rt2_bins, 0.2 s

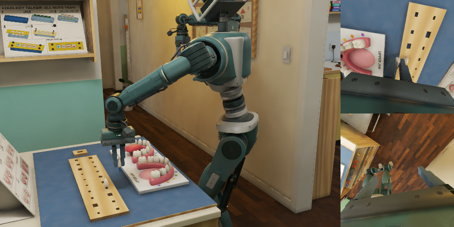R 335 -345 1165, 0 0 -100, 0 -100 0, 110. L 248 592 901, 1 0 -100, 78 63 1, 13. Base. Camera -327 1579 1371, 35 -90 -26, -93 -36 -2

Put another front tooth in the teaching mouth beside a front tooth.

0 128 128 128 128 128 128 0 101 88 128 128 128 118 235 128 128 128
